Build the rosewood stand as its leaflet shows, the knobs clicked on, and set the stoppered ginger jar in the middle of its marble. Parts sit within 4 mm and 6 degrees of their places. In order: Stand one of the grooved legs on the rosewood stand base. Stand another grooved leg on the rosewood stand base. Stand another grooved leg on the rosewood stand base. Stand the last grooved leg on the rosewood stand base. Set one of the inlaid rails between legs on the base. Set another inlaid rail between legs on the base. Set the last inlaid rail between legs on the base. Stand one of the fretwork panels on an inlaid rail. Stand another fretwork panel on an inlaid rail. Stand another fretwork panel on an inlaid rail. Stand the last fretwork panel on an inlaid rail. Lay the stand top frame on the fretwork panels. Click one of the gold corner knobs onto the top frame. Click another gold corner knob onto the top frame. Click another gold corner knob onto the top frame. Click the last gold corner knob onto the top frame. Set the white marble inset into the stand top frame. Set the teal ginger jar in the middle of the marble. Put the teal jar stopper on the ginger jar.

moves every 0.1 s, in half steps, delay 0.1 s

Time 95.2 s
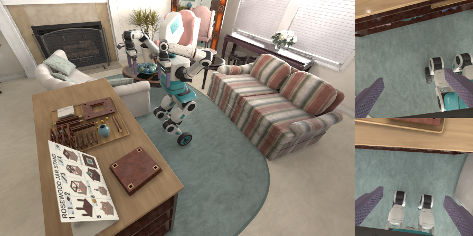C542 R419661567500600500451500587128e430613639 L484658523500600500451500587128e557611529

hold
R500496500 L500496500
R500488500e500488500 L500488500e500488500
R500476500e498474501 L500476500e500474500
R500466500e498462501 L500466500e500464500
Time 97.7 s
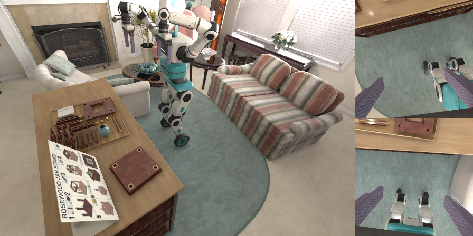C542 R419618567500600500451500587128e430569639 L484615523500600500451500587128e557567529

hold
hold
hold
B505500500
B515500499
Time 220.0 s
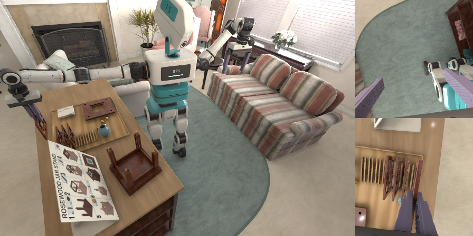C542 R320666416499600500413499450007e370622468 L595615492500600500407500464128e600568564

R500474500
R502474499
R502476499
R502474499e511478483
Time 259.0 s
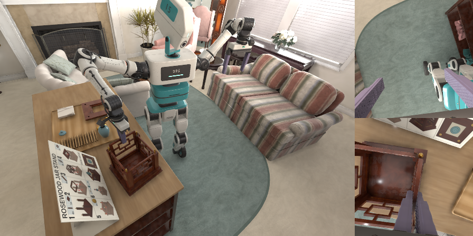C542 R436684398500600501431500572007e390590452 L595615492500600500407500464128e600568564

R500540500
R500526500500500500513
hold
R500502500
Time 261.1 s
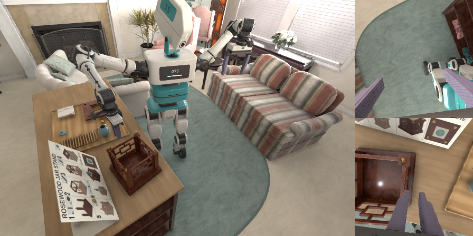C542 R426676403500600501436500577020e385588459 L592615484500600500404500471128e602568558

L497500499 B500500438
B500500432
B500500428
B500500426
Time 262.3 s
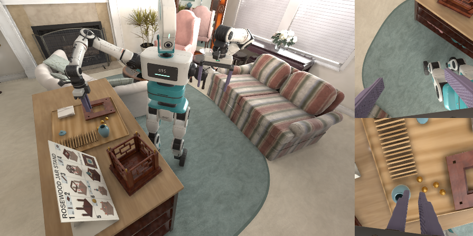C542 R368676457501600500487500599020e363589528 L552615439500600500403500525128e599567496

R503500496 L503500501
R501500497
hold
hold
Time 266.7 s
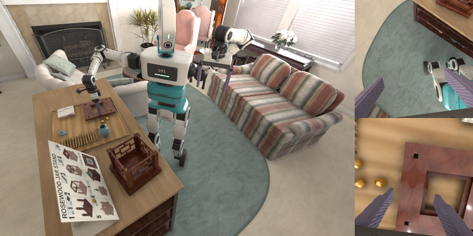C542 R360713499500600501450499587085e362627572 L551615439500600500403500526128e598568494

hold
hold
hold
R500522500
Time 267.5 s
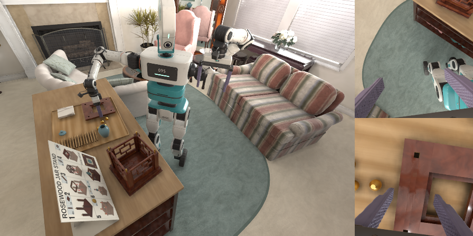C542 R360722500500600500450500586085e362630571 L551615439500600500403500526128e599567494

R500508500
R500500500499500498500
R500500500499500498460
R500500500500500500460
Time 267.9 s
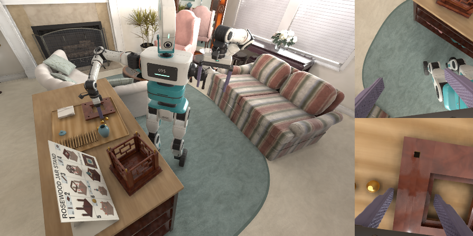C542 R360724500500600500450500586085e361629570 L552615439500600500403500526128e599567494

R500500500500500500460
hold
R500500500500500500460
R500500500500500500490
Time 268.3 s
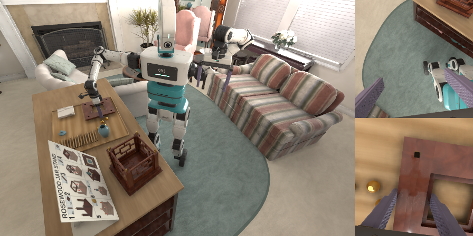C542 R360724500500600500450500586066e361629570 L552615439500600500403500526128e599567494

R500500500500500500490
R500500500500500500490
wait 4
R510468484500494500500
R520440465500486500500
R532434445501478502500
R546442429501470502500
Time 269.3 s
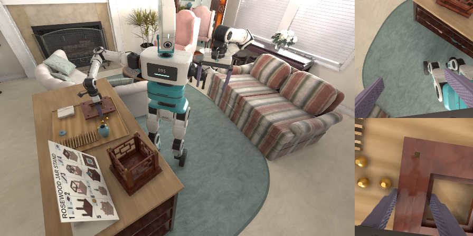C542 R363716494501600499444501583066e361629569 L551615439500600500403500526128e599567494

R553450425501468502500
R560456428501468502500
R566456432501468502500
R571456436501468502500
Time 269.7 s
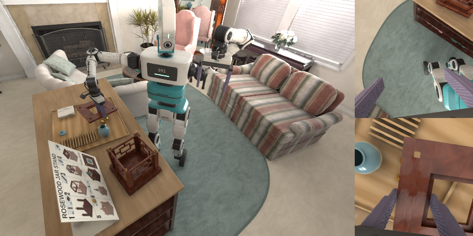C542 R374707480500600499427501569066e355627552 L551615439500600500403500526128e599567494

R573456442501468502500e493470404 Le499500498
R577456444501468502500
R577456444501466502500
R577458444501466502500
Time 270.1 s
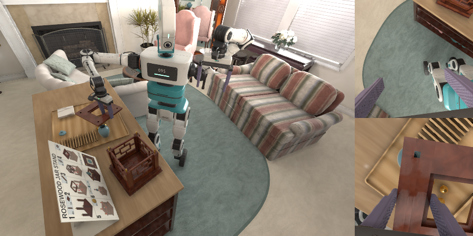C542 R393697465500600500411500546066e354621532 L551615439500600500403500526128e598567494

R571456438501466502500
R568456435500466500500e529464408
R567456434498468501500
R566456432499468503500
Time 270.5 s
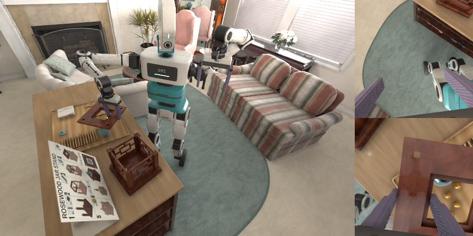C542 R409688452501600500402501520066e358614511 L551615439500600500403500526128e598568494

R566456432499466503500
R566456432499466503500
R567456434499468503500e561474426
R569458433498468501500e565474430
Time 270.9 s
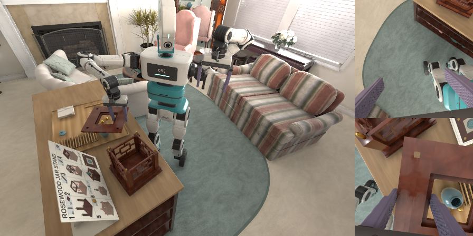C542 R422680438500600501400500497066e369609492 L551615439500600500403500526128e598568494

R568466431496466502500e568480435
R570474430497466504500
R570484427497466504500
R572490426496466502500
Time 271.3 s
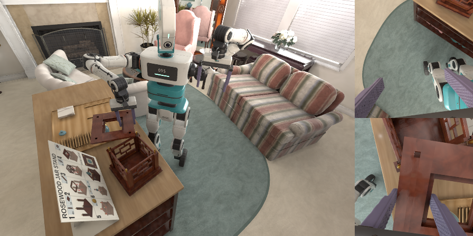C542 R440672421500600501405501468066e385605476 L551615439500600500403500526128e599567494

R572496426496466502500
R570498426496466502500
R563500431497468504500e602508463
R556502439497472504500e597508474
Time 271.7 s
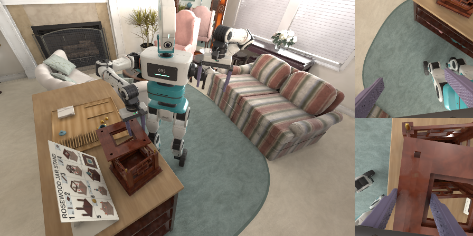C542 R456672405501600502418502443066e406608464 L551615439500600500403500526128e599567494

R543512453495480503500e578512480
R530520466495486503500e552514491
R512512480
R500502491496498502500
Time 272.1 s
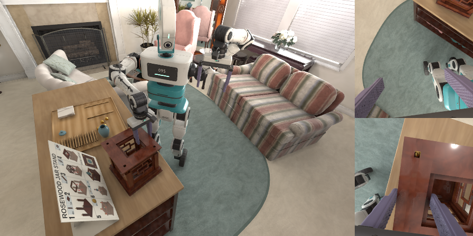C542 R465675397500600501427501431066e424611460 L552615439500600500403500526128e599567494

hold
hold
R500496500497502504500
R498500501497500504500
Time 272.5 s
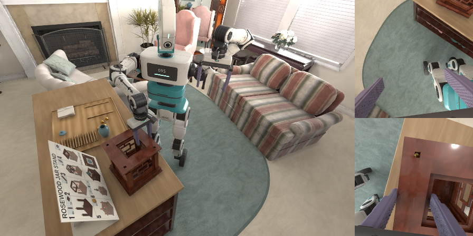C542 R465676396500600501427501431066e425612459 L551615439500600500403500526128e599568494

R497504499
R497508499
R499508498496500502500
R500506500
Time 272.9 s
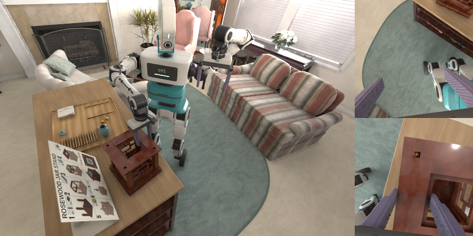C542 R465677396500600500428500431066e424612459 L551615439500600500403500526128e599568494

R498506501
R500506500
R499506498
R499506498
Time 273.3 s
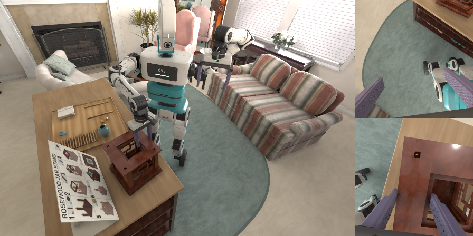C542 R465680396500600499428500431066e423613459 L551615439500600500403500526128e599568494

R500508500
R500508500
R500506500
R499506498
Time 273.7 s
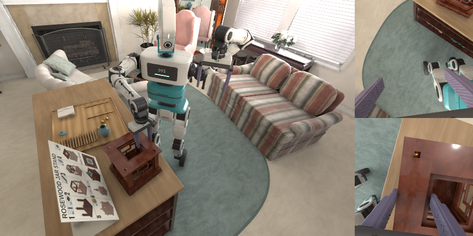C542 R465682396500600500428500431066e423615459 L551615439500600500403500526128e599568494

R499506498
R500502500
R500502500497500504500
hold
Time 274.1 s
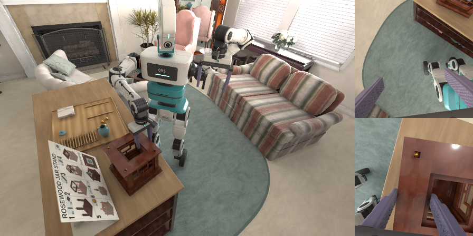C542 R465683396500600500428500431066e423615459 L552615439500600500403500526128e599567494

hold
R500498500
hold
hold
hold
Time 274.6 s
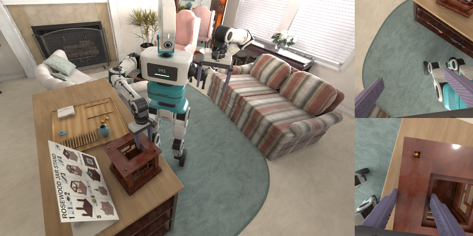C542 R465683396500600499428499431066e423615459 L551615439500600500403500526128e599568494

R500496500
hold
hold
hold
R500496500498500501515
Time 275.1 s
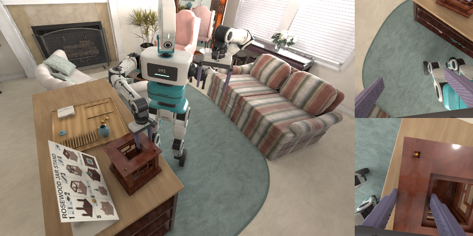C542 R465683396500600499428499431066e423615459 L551615439500600500403500526128e599568494

R500500500500500500500
hold
hold
hold
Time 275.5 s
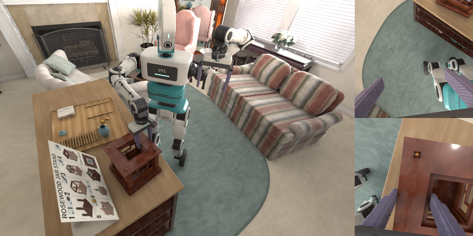C542 R465683396500600500428500431073e423615459 L552615439500600500403500526128e599568494

hold
hold
hold
R489470510500506500460
R475444522500512500460
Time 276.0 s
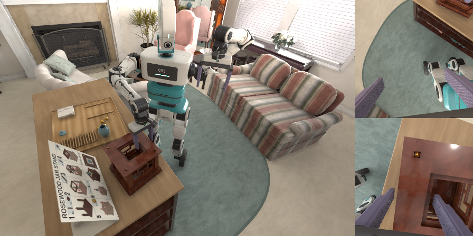C542 R465683396500600499428499431081e423615459 L552615439500600500403500526128e599568494

R455448544500524500460
R438470564502536499500e402468533
R428488574502542499467
R427498576502542499500
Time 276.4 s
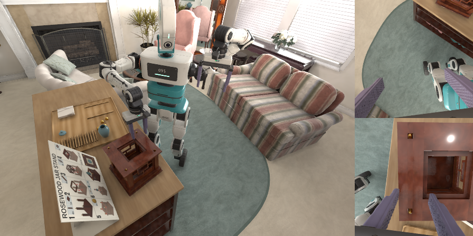C542 R456673405499600498416499445052e408608464 L552615439500600500403500526128e599568494

R427508576503542501500
R429520575504542500500
R430530574504542498500e420504559
R430536574502540499500
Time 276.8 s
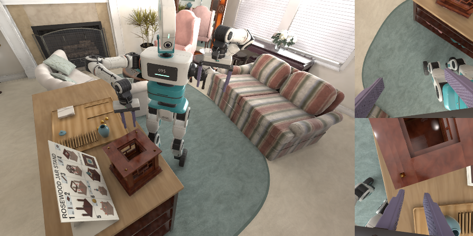C542 R440674422499600499403499475040e386607475 L552615439500600500403500526128e599568494

R431538572503540501500
R433540571504540500500
R433540571502540499500
R431540572502540499500
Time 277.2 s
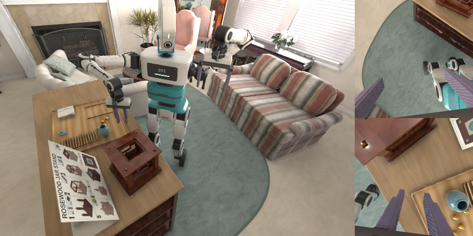C542 R426682436499600499400499502040e370610490 L552615439500600500403500526128e599568494

R431538572503538501500e454518580
R433538571503538501500e460520584
R434538568501540502500e464522591
R433540571501540502500
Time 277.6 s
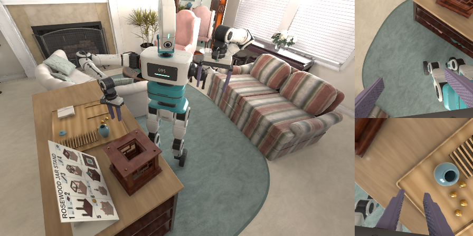C542 R409691453500600500407500535040e359615509 L552615439500600500403500526128e599567494

R431538572502538499500
R431538572502538499500
R433538571501540502500
R433538571501540502500
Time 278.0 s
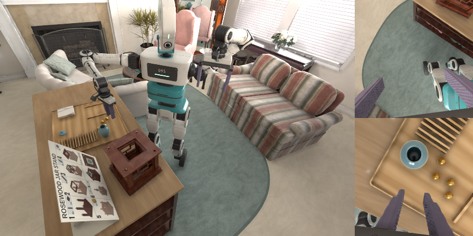C542 R394700469500600500422500562040e354622532 L551615439500600500403500526128e599568494

R434540568503538501500
R437544564503536501500
R452548550501528502500
R469546532500518500500
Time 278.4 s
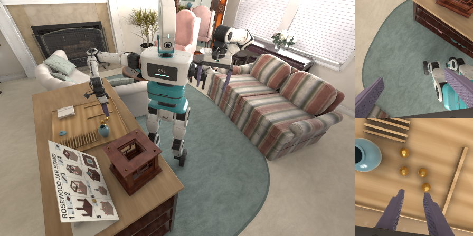C542 R381708482500600501441500580040e356627554 L552615439500600500403500526128e599568494

R486528516
hold
R500500500
hold
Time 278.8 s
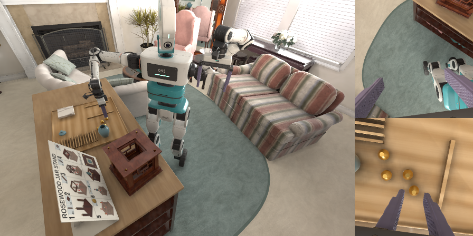C542 R375716489501600501450500587040e357628558 L551615439500600500403500526128e598568494

R500504500
R500522500
R500540500499500503500
R500548500
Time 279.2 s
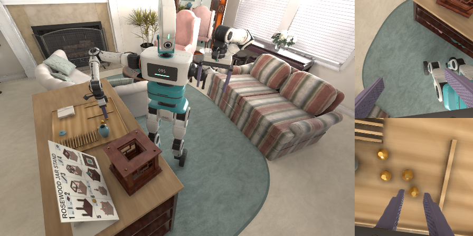C542 R375719489500600501450499587040e357628558 L552615439500600500403500526128e598568494

R500546500
R500528500
hold
hold
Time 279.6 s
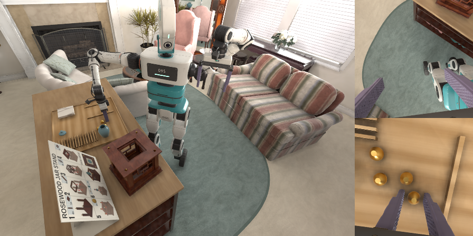C542 R375727489499600501450499587040e356628554 L551615439500600500403500526128e598568494

R500500500498500501460
hold
hold
hold
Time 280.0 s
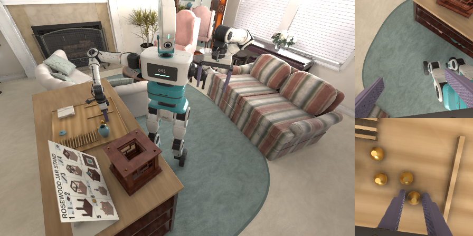C542 R375727489499600500450500587026e356628554 L552615439500600500403500526128e598568494

hold
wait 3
R505464493
R514432484500498500500
R532430466502496499500
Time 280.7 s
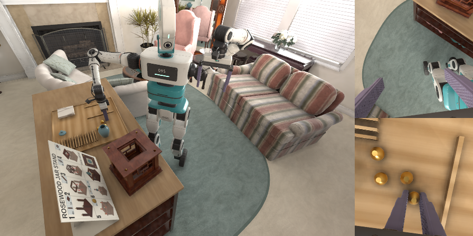C542 R375726489499600500450499587024e356628555 L551615439500600500403500526128e598568494

R552442448502496499500
R562450436500494500500e483484416
R565456435500494500500e491474405 Le502498499
R565458435500494500500e498472400
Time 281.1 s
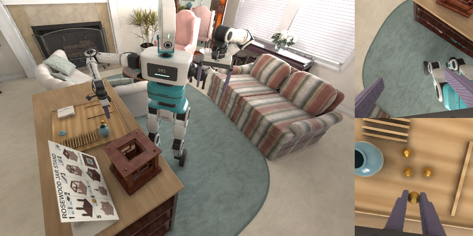C542 R385710478499600500447499585024e354626544 L551615439500600500403500526128e599567494

R565458435500494500500e504472403
R567458434499494498500e512470406
R566458432499494498500
R565458435499494498500
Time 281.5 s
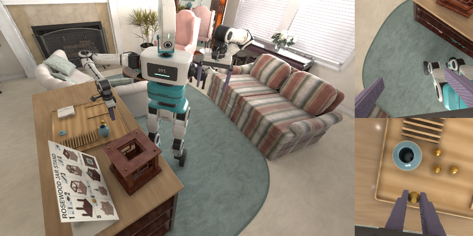C542 R400701463499600500443499582024e355619521 L551615439500600500403500526128e599568494

R565458435499494498500
R565458435500494500500
R565458435500494500500
R565458435497494499500
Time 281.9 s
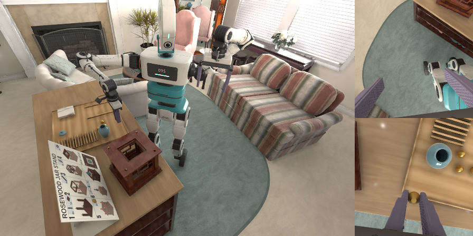C542 R415691449499600501440499580024e363613501 L551615439500600500403500526128e599568494

R565458435497494499500e554472431
R565458435e559470436
R564458433500496500500
R564460433499494498500
